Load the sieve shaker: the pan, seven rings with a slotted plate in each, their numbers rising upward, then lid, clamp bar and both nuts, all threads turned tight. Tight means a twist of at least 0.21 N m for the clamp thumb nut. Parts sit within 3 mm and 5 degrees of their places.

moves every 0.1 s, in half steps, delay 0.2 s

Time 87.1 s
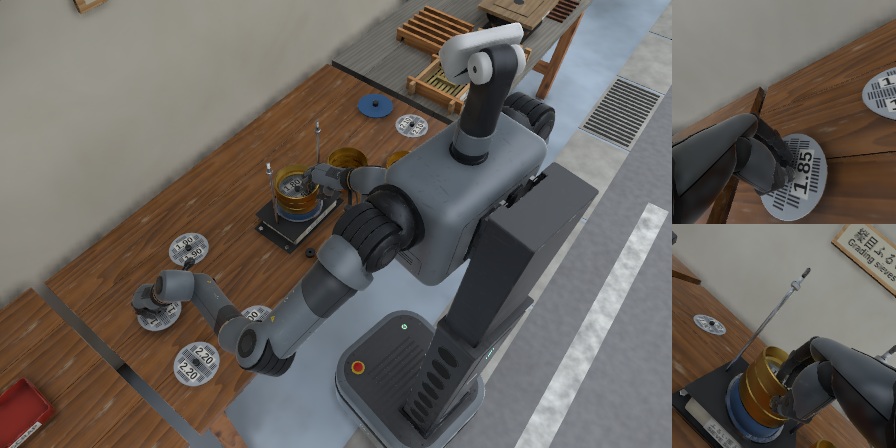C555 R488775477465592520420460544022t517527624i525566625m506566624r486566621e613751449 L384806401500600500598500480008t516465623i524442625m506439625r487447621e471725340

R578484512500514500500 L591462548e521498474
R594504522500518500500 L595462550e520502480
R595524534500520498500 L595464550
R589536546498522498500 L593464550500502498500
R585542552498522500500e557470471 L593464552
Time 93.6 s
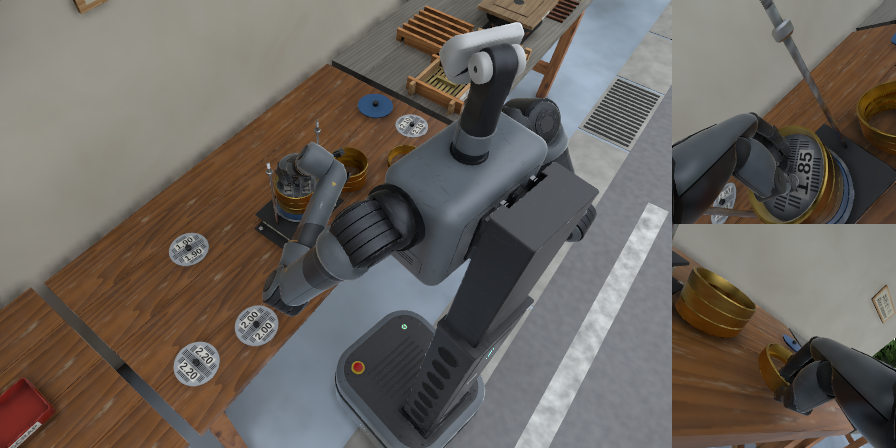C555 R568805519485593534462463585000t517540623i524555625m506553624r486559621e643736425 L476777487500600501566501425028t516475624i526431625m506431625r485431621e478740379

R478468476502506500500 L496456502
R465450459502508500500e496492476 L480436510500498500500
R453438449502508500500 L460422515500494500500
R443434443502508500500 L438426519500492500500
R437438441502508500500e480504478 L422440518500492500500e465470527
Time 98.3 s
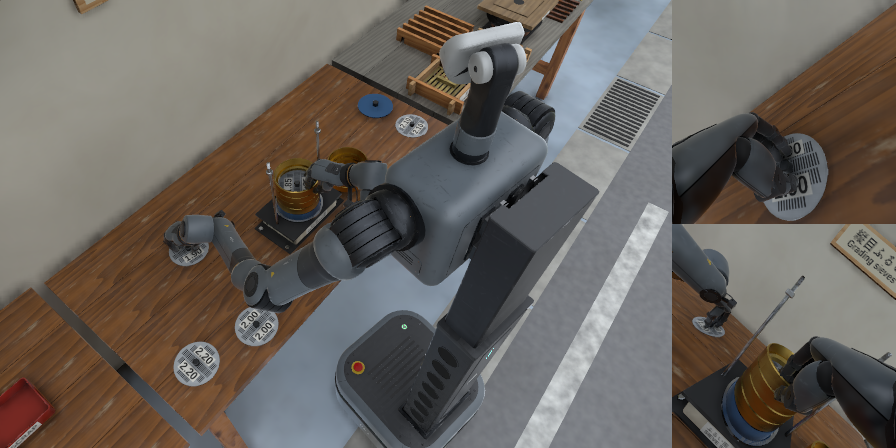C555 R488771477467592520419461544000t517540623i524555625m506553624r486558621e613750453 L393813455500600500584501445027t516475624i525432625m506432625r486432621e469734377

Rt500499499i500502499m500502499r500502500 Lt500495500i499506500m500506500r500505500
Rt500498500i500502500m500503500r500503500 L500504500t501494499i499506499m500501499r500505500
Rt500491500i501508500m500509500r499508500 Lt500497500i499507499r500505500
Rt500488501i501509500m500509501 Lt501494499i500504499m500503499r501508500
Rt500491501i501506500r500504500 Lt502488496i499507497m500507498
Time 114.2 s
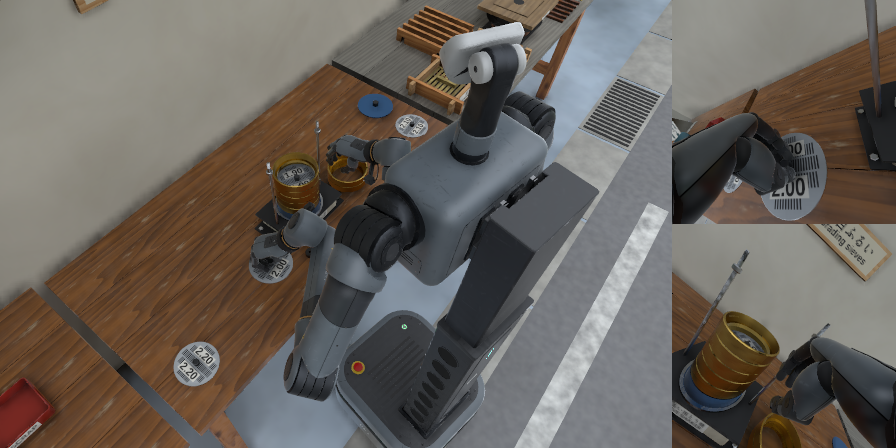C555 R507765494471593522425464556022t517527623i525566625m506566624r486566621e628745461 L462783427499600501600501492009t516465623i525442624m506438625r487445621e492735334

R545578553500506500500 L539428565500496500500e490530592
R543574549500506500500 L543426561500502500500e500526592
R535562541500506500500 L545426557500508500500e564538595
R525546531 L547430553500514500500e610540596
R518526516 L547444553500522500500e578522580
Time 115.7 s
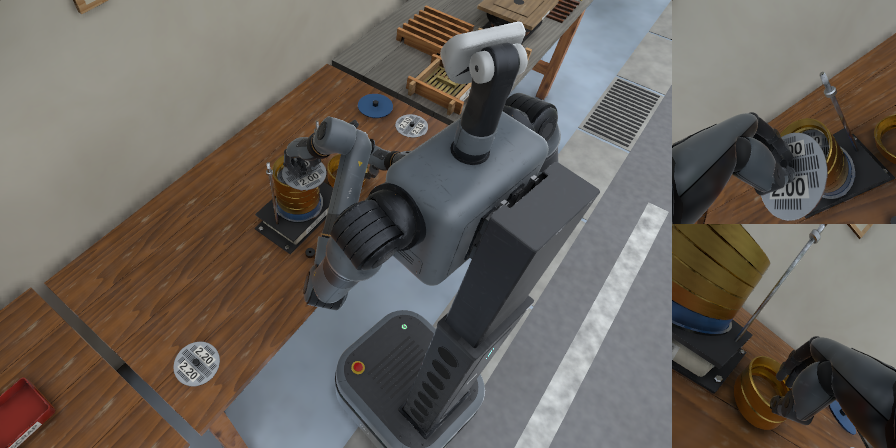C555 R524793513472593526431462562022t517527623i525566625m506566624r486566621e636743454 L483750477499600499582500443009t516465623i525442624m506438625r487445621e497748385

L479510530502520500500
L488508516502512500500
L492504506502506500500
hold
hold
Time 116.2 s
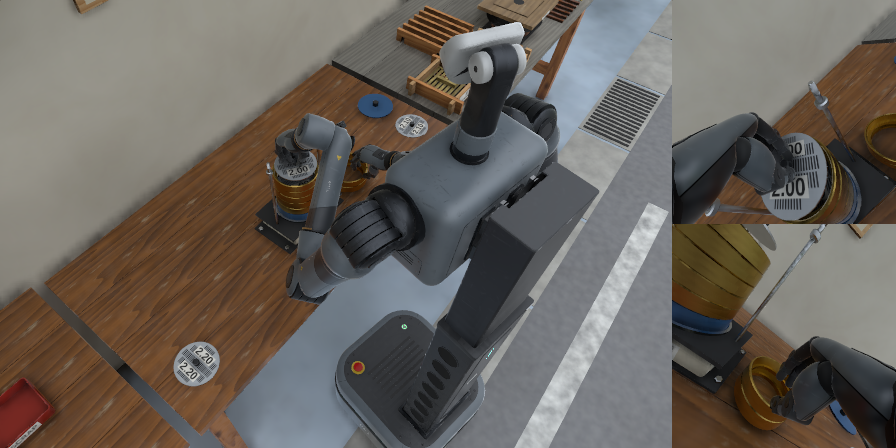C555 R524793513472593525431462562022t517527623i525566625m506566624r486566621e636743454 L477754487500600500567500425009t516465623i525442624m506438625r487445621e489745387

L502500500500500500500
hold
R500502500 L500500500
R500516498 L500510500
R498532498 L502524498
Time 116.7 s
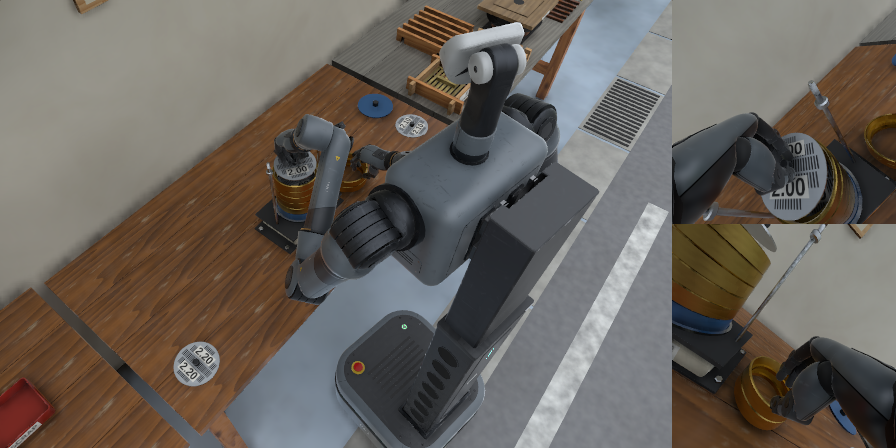C555 R524793513472593526431462562022t517527623i525566625m506566624r486566621e636743454 L477754487500600500566500425009t516465623i525442624m506438625r487445621e489745387

R500544498 L502530498
R500548498 L500530500
R500534498 L500530500t502483494m500508496
R500514500 L502530500
R502504500 L502520500
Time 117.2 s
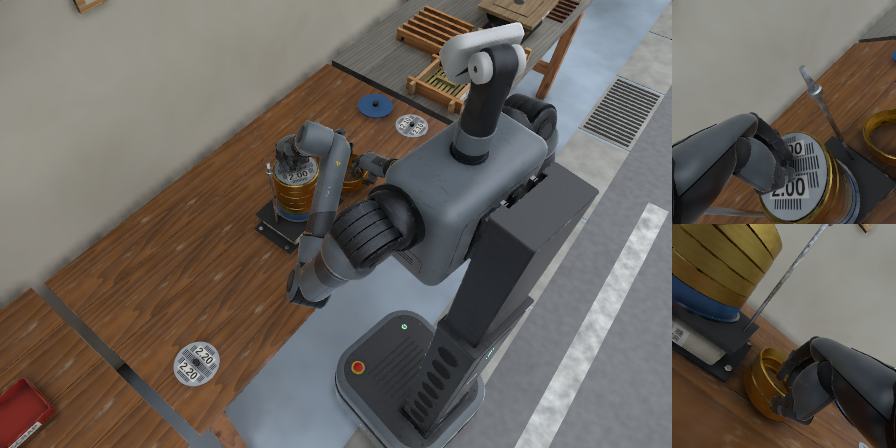C555 R524802513472593526431462562022t517527623i525566625m506566624r486566621e632745450 L477760487500600500566500425009t516465623i525442624m506438625r487445621e490746385

L500508500
L500502500
hold
hold
R500502500t500504500i499494500m500495500r500496500 L500500500498500500500t501491497i500505498m500505498
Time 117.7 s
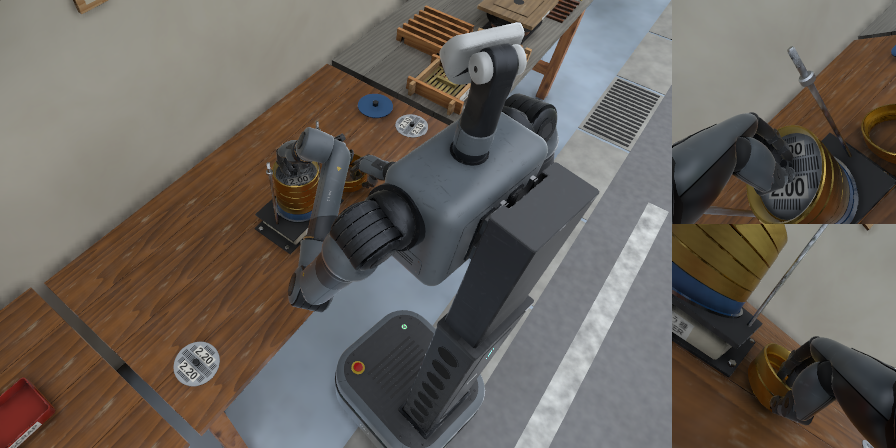C555 R524804513472593526431462562022t517527623i525566625m506566624r486566621e631746448 L477764487500600500566500425009t516465623i525442624m506438624r487445621e491746383

L500498500t500499500i500501500m500501500
R502502500i499494500r500496500 Lt500501500i500499500m500499500r500499500
Rt499503500i499494499m500495500r500496500 Lt500501500i500498500m500498500r500498500
R500500500t499503500i499494500m500495500r500496500 Lt500502500i500498500m500498500r500497500
Rt500503500i499495500m500495500r500496500 Lt500502500i500497500m500497500r500496500
Rt500504500i500495500m500495500r500495500 Lt501508500i501493500m500494500r499491500
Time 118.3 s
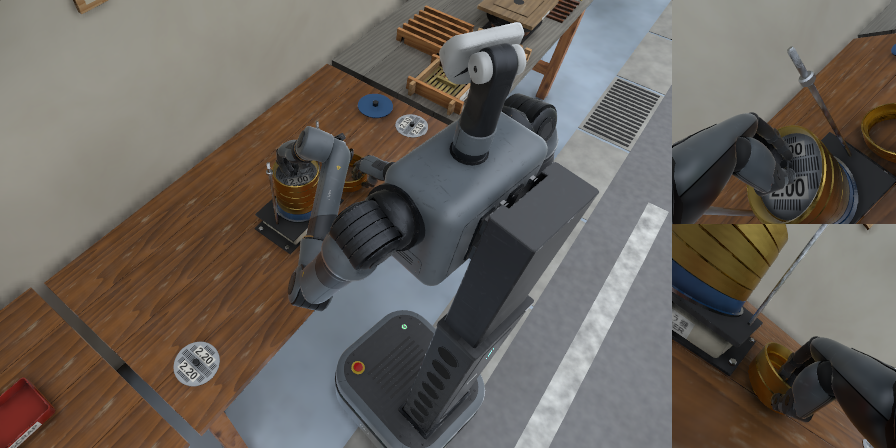C555 R524804513472593526431462562013t517531623i525560625m506561624r486562621e631746448 L477764487500600499566499425012t516467624i525440624m506437625r487444621e491746384

Rt500504500i500498499m500495500r500501500 Lt501507500m500495500r499491500
Rt500504500m500495500 Lt501505500m500498500r499491500
Rt501506498i500495498m500499499r500498499 Li500498500
Rt502519492i499486495m500496497r500497499
R500498500t504531484i498479490m500493494r500496498
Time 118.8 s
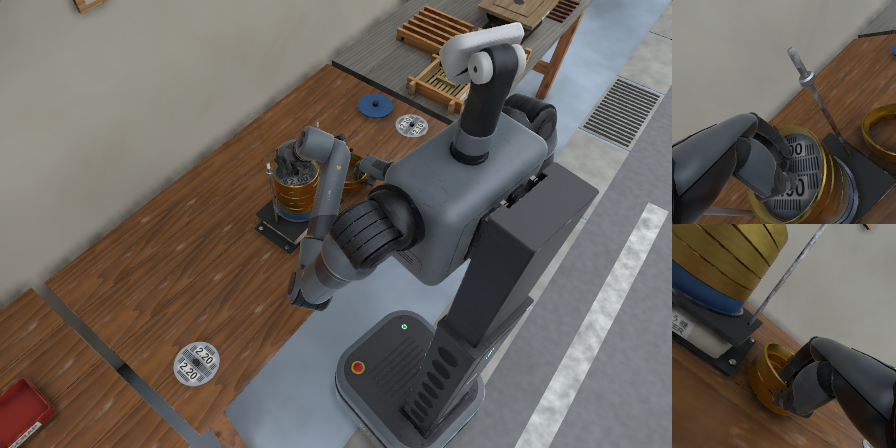C555 R524804513472593526431462562002t517535624i524555625m506553625r486559621e631746448 L477764487500600499566500425026t517475624i525433624m506431625r486434621e491746384

R500492500t505534482i498478489m500491495r500495498
R500482500t505533483i498477489 Li500499500
R500470500r500496499e518490524
R498464500r500495498e519488526
R500474500e512492514
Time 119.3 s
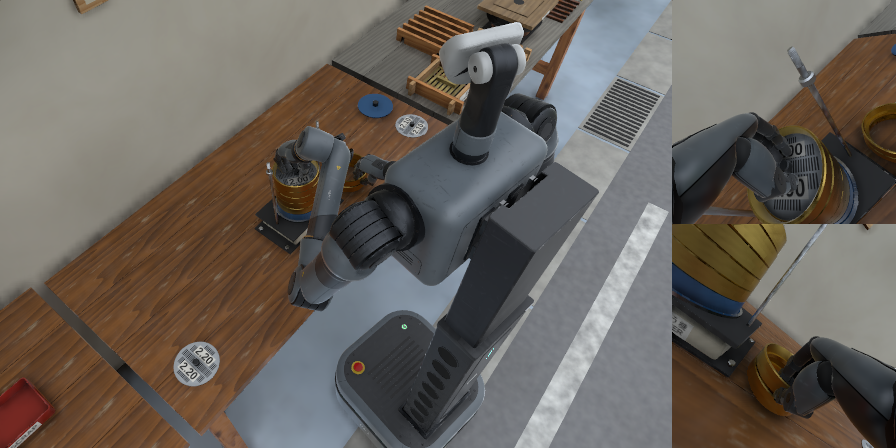C555 R524803513473593525431463562000t517538622i524554625m506552623r486558620e632745449 L477764487500600499566500425027t517475624i525432624m506432625r485431621e491746384

Re504498502
R500496500
R500498500500500502500
R500498500
hold
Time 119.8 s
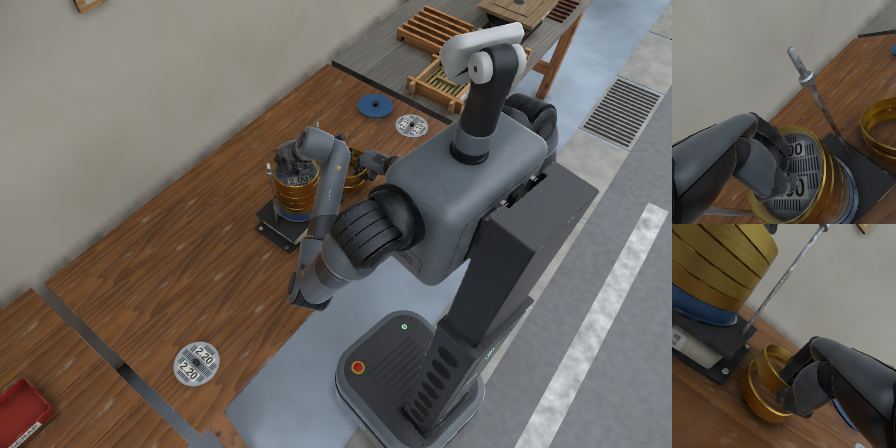C555 R524798513473593525431463562000t517538622i524553625m506552623r486558620e635744453 L477764487500600499566500425027t517475624i526431624m506432625r485431621e491746384

L500496498
L500476498
L504456494500498500500
L514450478500490500500
L525458456500482500500
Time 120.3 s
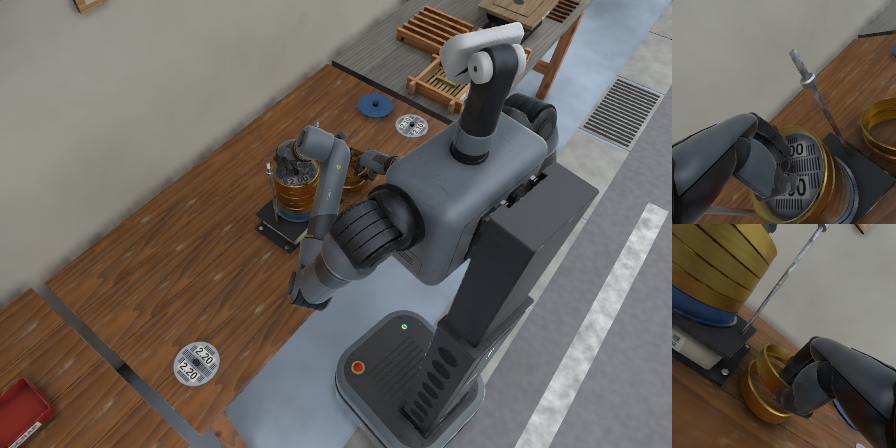C555 R524798513472593525431462562000t517538622i524553625m506552623r486558620e635744453 L477762487500600499566500425027t517475624i526431624m506432625r485431621e490746384

L533474435500474500500e523512472
L532490421500466500500e529514459
L514510414500462500500e533514447
R500496498 L494524416498462500500e531510439
R498484484502506500500 L472540419498462500500e525504430
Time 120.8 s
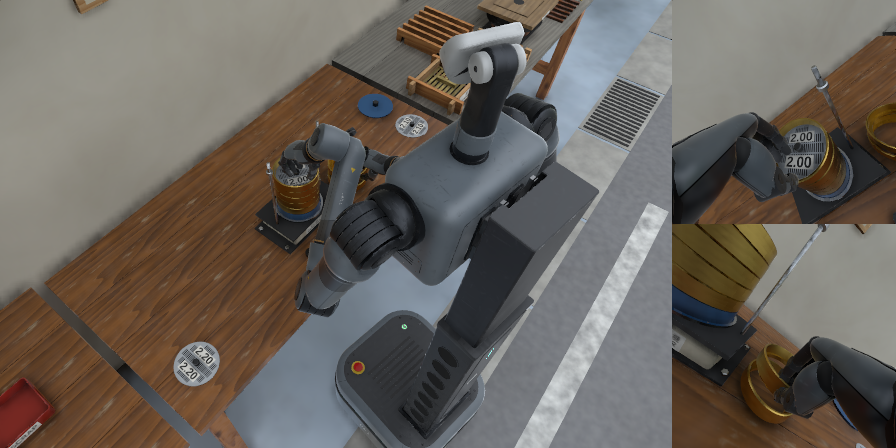C555 R524798513472593525431462562000t517538622i524553625m506552623r486558620e635744453 L482753476500600500577500436027t517475624i526431624m506432625r485431621e495748380

R497468466502514500500 L454552421498464500500e521498424
R495450446500520500500 L441556423498470500500e515494424
R493434430500526500500 L435556427500476500500e513490426
R492428422502530500500 L435556427500480500500e511486428
R491424424502530500500i498477488m500493497 L437552425500482500500e511480428
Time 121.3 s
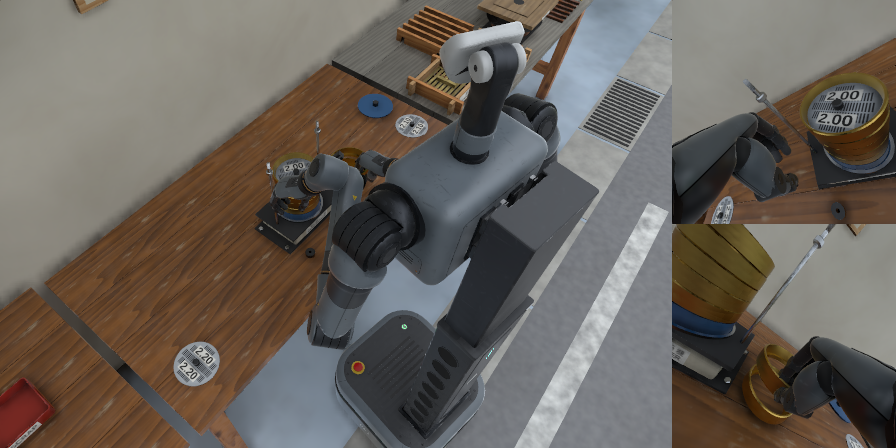C555 R524792506475593527437463568000t517538622i524553625m506552623r486558620e634744445 L474764452500600500595500468027t517475624i526431624m506432625r485431621e502749360

R489424424502530502500e473502451 L438546421500486500500
R487424424502528502500e474506483 L440544419500488500500
R483422426502526500500e466514507 L440542417500488502500
R481422428500522500500e454518525 L442540415498488502500
R475424430500514500500e445522539 L442538413498490502500
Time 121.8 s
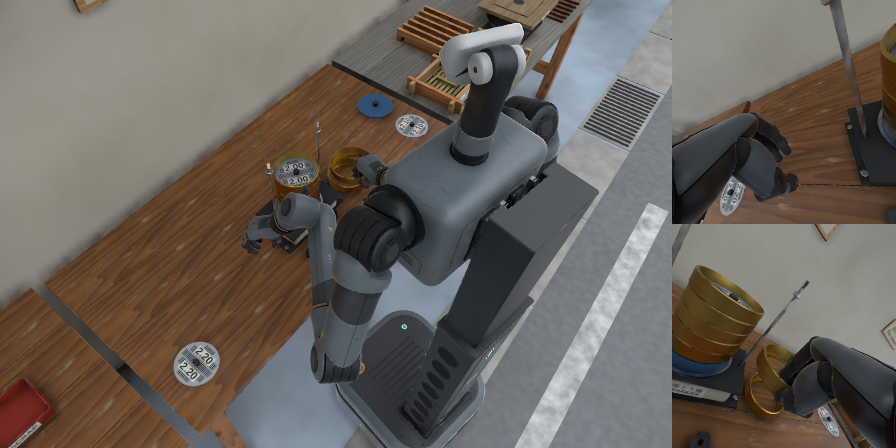C555 R522774488482593533456462582000t517538622i524553625m506552624r486558620e628745429 L458777434501600500598499482027t517475624i526431624m506432625r485431621e505743341

R469426431e437520529 L442536413500492502500
R461438443502492498500e442514511 L444536413500492500500
R453454457502480498500e452508505 L444536411500490500500
R449470473500470500500 L444536411500490502500
R448482489500466500500 L446534413500492502500
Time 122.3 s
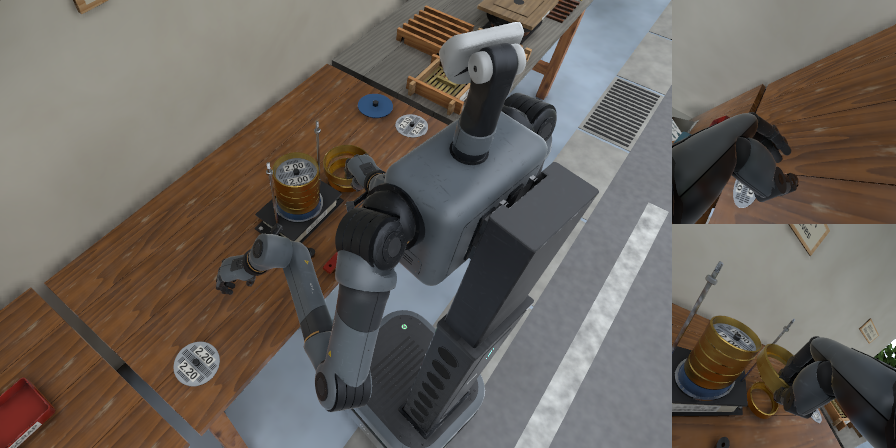C555 R514752468486593535466462586000t517538622i524553625m506552624r486558620e614750435 L440788408501600500600499493027t517475624i526431624m506432625r485431621e508734326

R450492503500464500500e483506548 L446534413500492502500
R454500513500464500500e487506576 L444534411500492500500
R458504523500464500500e492502586 L444536411500492500500
R459506531500464500500e499496576 L446534415500492502500
R461506539500464502500e505492564 L455526429498492502500
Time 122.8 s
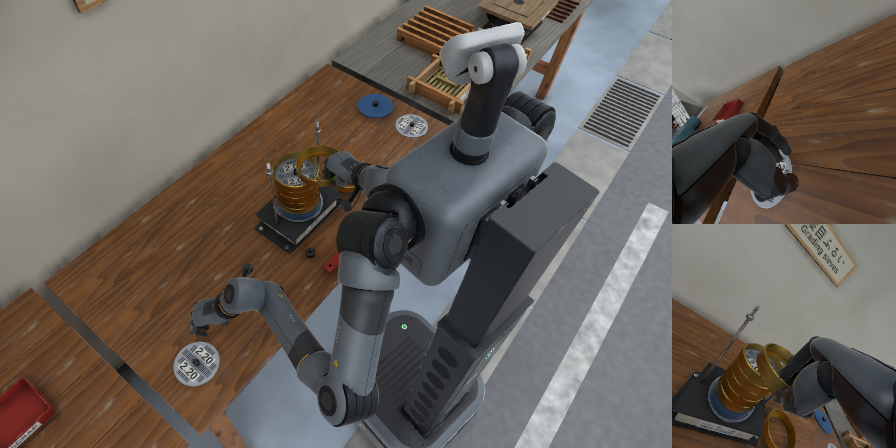C555 R500748465476593529441462571000t517538622i524553625m506552624r486558620e607752445 L424798383500600500600500501027t517475624i526431624m506432625r485431621e509728319

R465508541500464502500 L469520447498494500500
R473508537500472502500 L483510470
R481504532500480502500 L492504488500498502500
R490502520500488500500
hold
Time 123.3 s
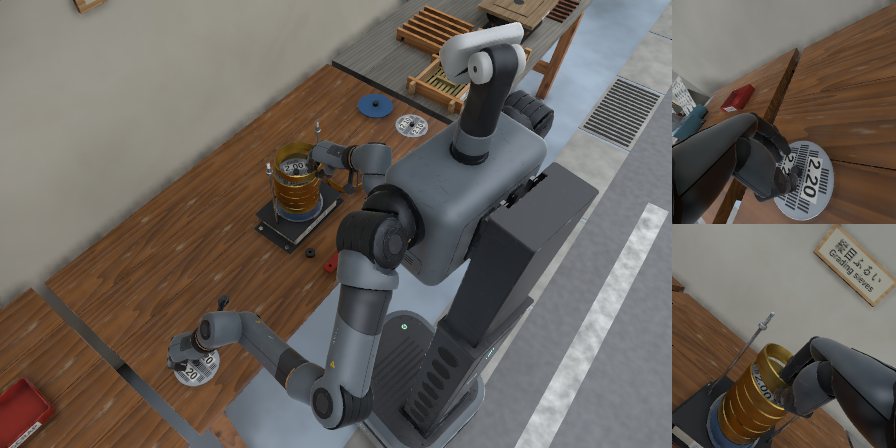C555 R490750474468593520422462549000t517538622i524553625m506552624r486558620e607750462 L413805367500600500600500506027t517475624i526431624m506432625r485431621e507726317

R500498502500498502500
hold
hold
R500512502i498476487
R500526502
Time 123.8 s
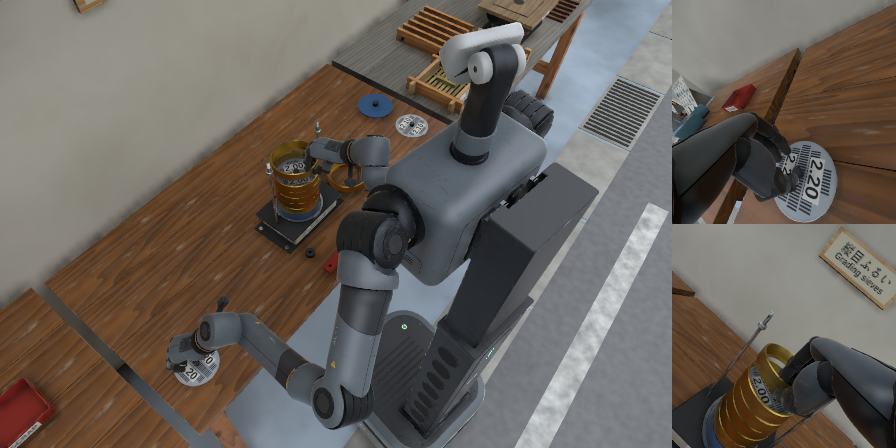C555 R489751477467593518419463545000t517538622i524553625m506552624r486558620e608749465 L413805366500600500600500507027t517475624i526431624m506432625r485431621e507726318

R500530502
R502526500t506532484
R502516500
R500506500
R500502500
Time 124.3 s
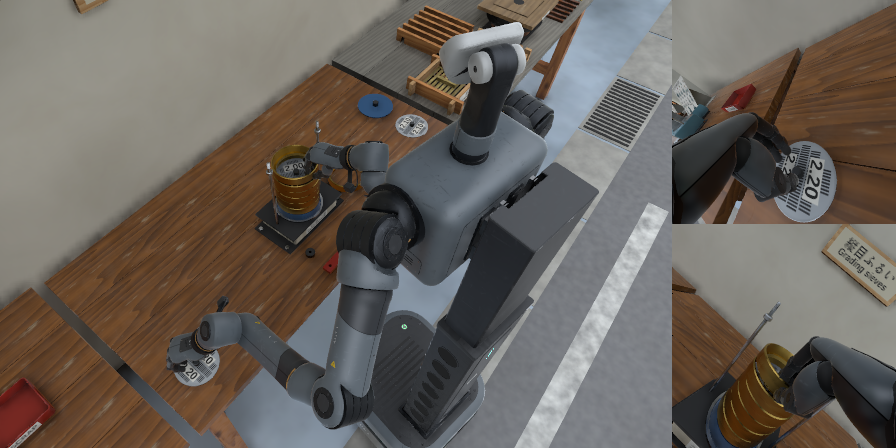C555 R488756477467593518419462545000t517538622i524553625m506552624r486558620e610749464 L413805366500600500600500507027t517475624i526431624m506432625r485431621e507726318

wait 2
Rt503517494i499487495m500497499r500498499
R500498500t500499500i500499500m500499500r500499500
Ri500501500m500501500r500501500
Rt500499500i500501500m500502500r500502500
Rt500499499i500502499m500503499r500503500
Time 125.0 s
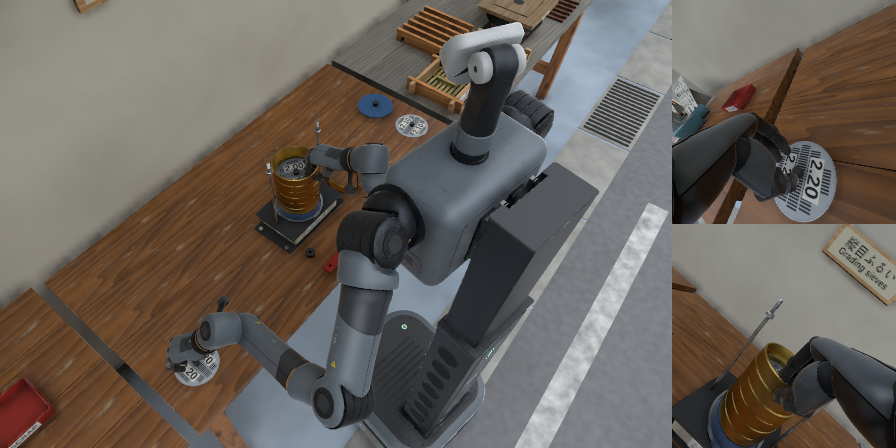C555 R488757477467593518419462545000t517536623i524554625m506552624r486559621e610749464 L413805366500600500600500507027t517475624i526431624m506432625r485431621e507726318

R500496500t500498500i500502500m500503500r500503500
R502480502t500491500i501513500m500510500r499508500
R504464504500502498500t500487501i501515500m500513501r499511500
R516462514500508498500t500491501i501511500r499508500
R531470527498514496500t500497500i500504499r500503500
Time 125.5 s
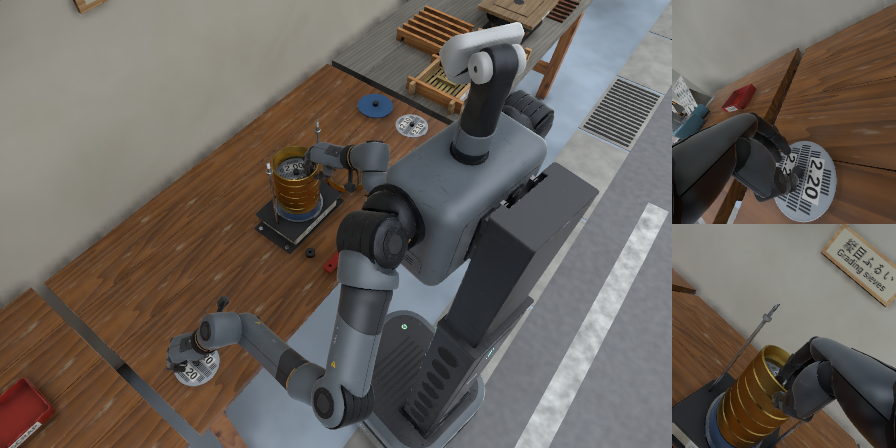C555 R489756477467593518419462545008t517533623i525558625m506557624r486563621e610749464 L413805366500600500600500507027t517475624i526431624m506432625r485431621e507726318

R549492547496522494500r500498500e520498498
R561510565494528494500t500501500m500501500e534496497
R565526573494528492500
R561536577496526492500
R554542579496524494500
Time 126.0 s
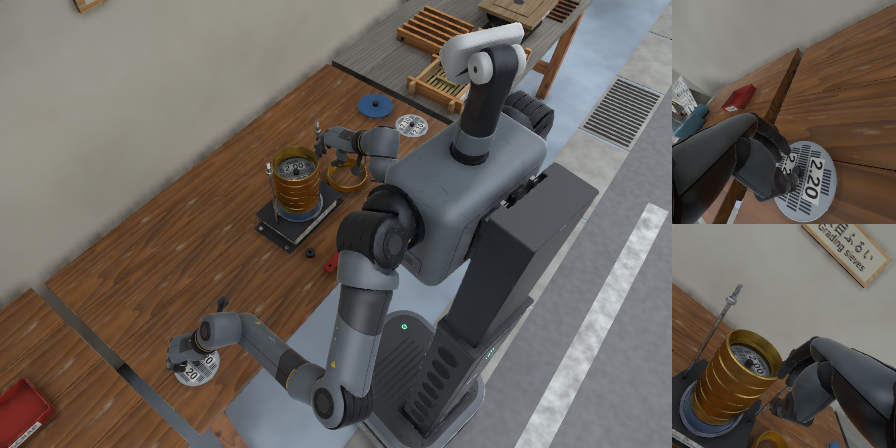C555 R501752489475595520427468560027t517525623i526569624m506568625r485569621e613749464 L413805366500600500600500507027t517475624i526431624m506432625r485431621e507726318

R552544579494522494500
R555544577494518494500
R556542579496516496500e534488509
R556542579496516496500e532486511
R556542579494516496500e524488510
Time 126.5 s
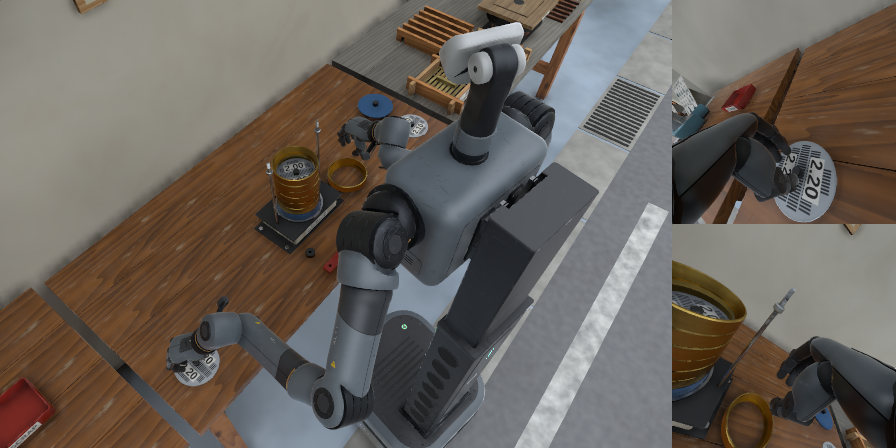C555 R516764511484597519439475575027t517525623i526569624m506568625r485568621e623747462 L413805366500600500600500507027t517475624i526431624m506432625r485431621e507726318

R556542579494516496500e520488510
R555540577496514496500
R557538577496514496500
R556540579494514496500
R556540579494514496500
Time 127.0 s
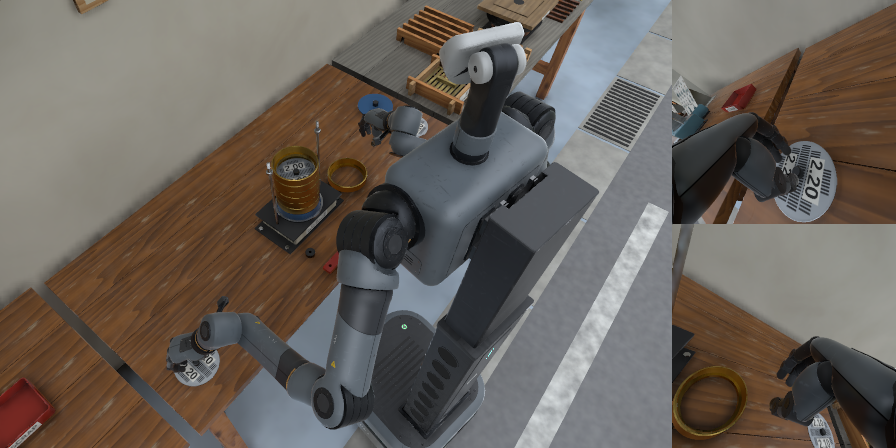C555 R532775532490598515450482584027t517525623i526569624m506568625r485568621e630743465 L413805366500600500600500507027t517475624i526431624m506432625r485431621e507726318

R556540581494514496500
R556540579494514496500
R556540579494514498500e499488528
R558538579494514498500e497488532
R558538579494514498500e491490532
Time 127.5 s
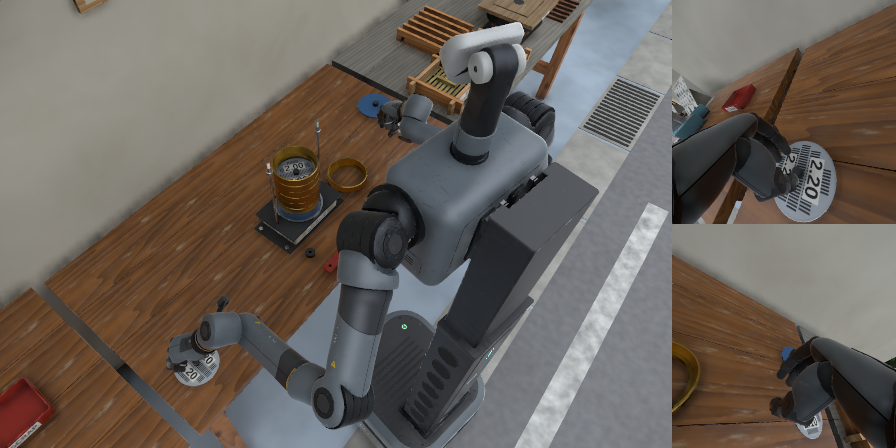C555 R548787554496599510461489591027t517525623i526569624m506568625r485568621e631741470 L413805366500600500600500507027t517475624i526431624m506432625r485431621e507726318

R556540579496514496500e485490532
R557540577494514496500
R557538577494514498500 L500500500
R555536575496514498500
R545532563496512498500
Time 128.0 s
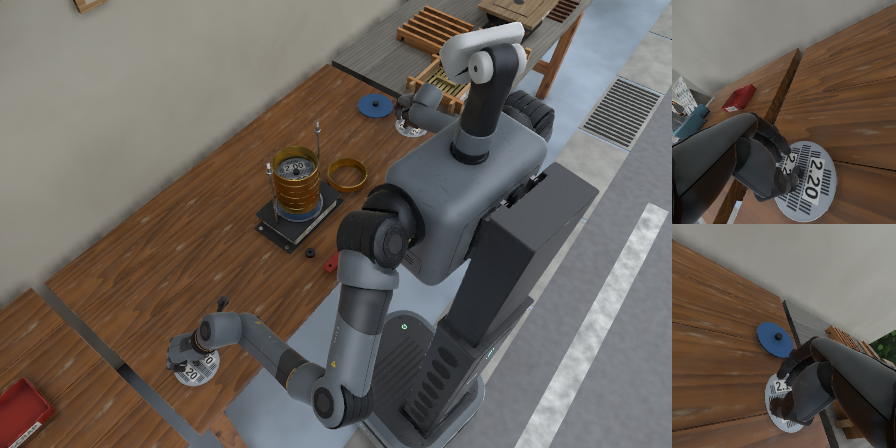C555 R564798575499600503473496596027t517525623i526569624m506568625r485568621e628738480 L413805366500600500600500507027t517475624i526431624m506432625r485431621e507726318

R533522547496508500500
R520512524
R508504508
hold
R500500500
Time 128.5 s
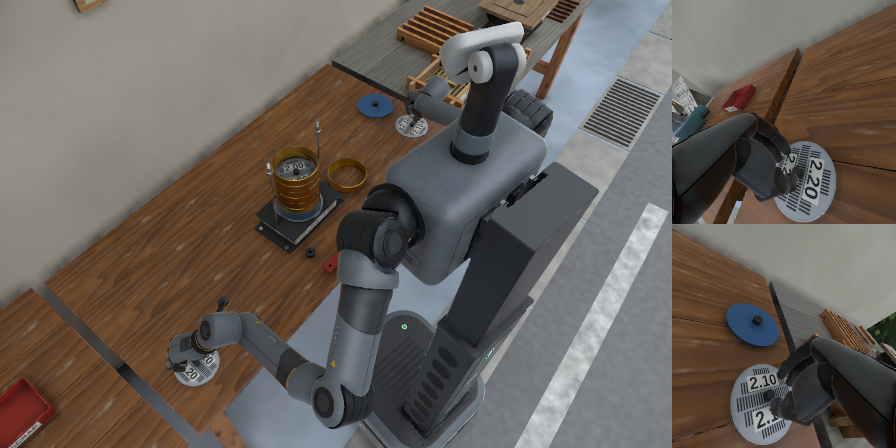C555 R573805588499600500480500598027t517525623i526569624m506568625r485568621e622735488 L413805366500600500600500507027t517475624i526431624m506432625r485431621e507726318

hold
hold
R496514498
R494528498
R496534498
R500532500
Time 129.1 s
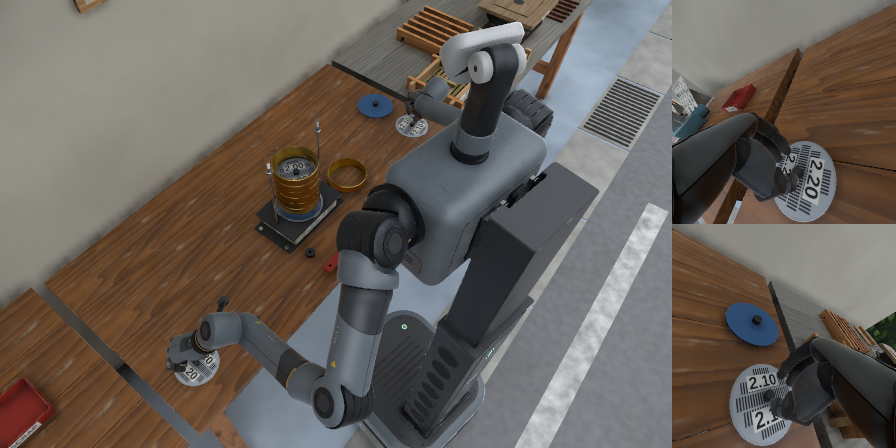C555 R573805588500600500480500598027t517525623i526569624m506568625r485568621e621735488 L413805366500600500600500507027t517475624i526431624m506432625r485431621e507726318

R500522500
R500510500
hold
hold
R500504500t500502500i500499500m500497500r500498500
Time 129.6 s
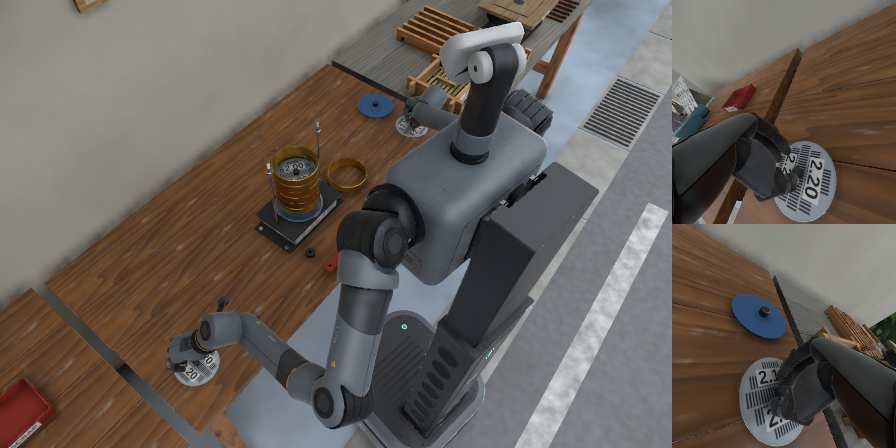C555 R572813588499600500480500598027t517525623i526569624m506568625r485568621e617736488 L413805366500600500600500507027t517475624i526431624m506432625r485431621e507726318

R500506500t500504500i500497500m500495500r500496500
Rm500495500
Rt500505500i500496500m500495500r500496500
Rt500505500i500496500m500495500r500496500
R502506500t501505500m500495500r500496500
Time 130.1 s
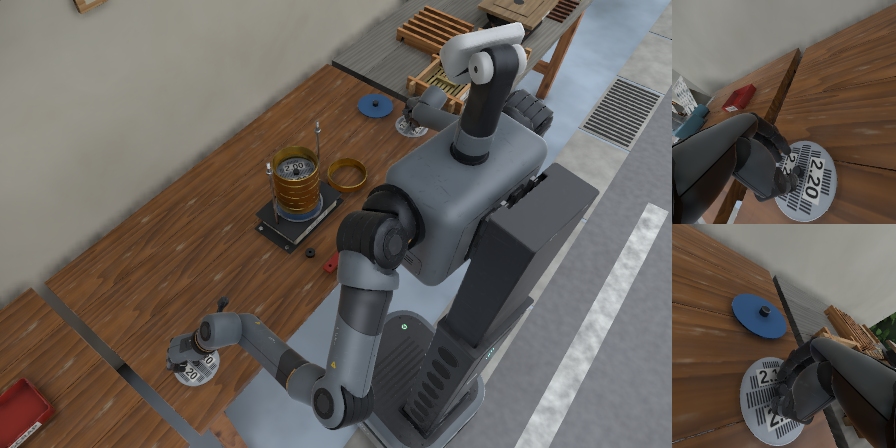C555 R572813588500600500480500598022t516527624i525566624m506564625r486565621e617736488 L413805366500600500600500507027t517475624i526431624m506432625r485431621e507726318

R502506500t501506500i500496501m500494500r500496500
Rt501506499i500496500m500500499r500496500
Rt500507499i500495500m500500499r500496500
Rt500502500i499494500r500496500
Ri500497500r500496500
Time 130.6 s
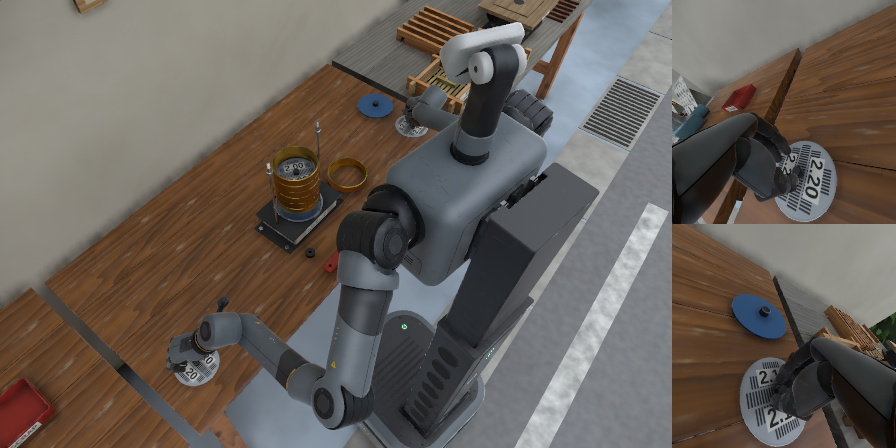C555 R572813588499600500480500598013t517531624i525561625m506560625r486559621e617736488 L413805366500600500600500507027t517475624i526431624m506432625r485431621e507726318

R502504500t501508498i500497499m500497499
R502498500t502516495i500494497m500495498
R502490500t503521492i499491495m500494497
R500474500i499490496m500493497
R500464500i499489496m500492497r500499500
